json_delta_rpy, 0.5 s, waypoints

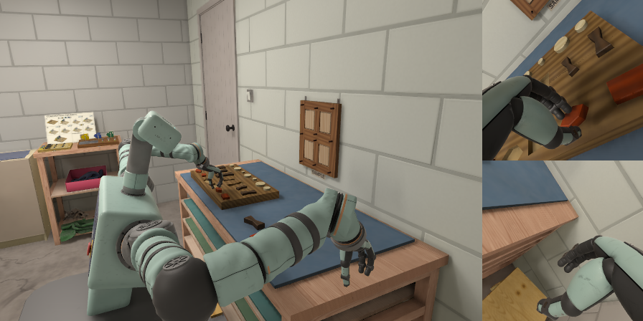R 496 -457 150, 0 -4 -100, 97 26 -1, 50, tips 13 8 104, 17 70 106, 4 71 105. L 469 399 80, 1 0 -100, -97 -25 -1, 21, tips 13 -23 104, 18 -56 105, 4 -57 105. Base. Camera 58 -887 568, 37 89 -27, 92 -40 -3

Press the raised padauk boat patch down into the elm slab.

{"right": {"position": {"x": 0.3, "y": 0.0, "z": -0.2}, "grip": 0.62, "thumb": {"thumb_x": 0.1, "thumb_y": 0.0, "thumb_z": 0.0}, "index": {"index_x": 0.3, "index_y": 0.4, "index_z": 0.0}}, "left": {"position": {"x": -1.8, "y": -0.5, "z": -12.4}, "rotation": {"roll": -0.1, "pitch": 0.6, "yaw": 0.0}, "grip": 0.28, "thumb": {"thumb_x": -0.7, "thumb_y": 1.0, "thumb_z": 0.0}, "index": {"index_x": 0.1, "index_y": -0.3, "index_z": 0.0}, "middle": {"middle_x": 0.0, "middle_y": 0.5, "middle_z": -0.2}}, "base": {"forward": 0.0, "left": 0.1, "turn_left": 0.0}}
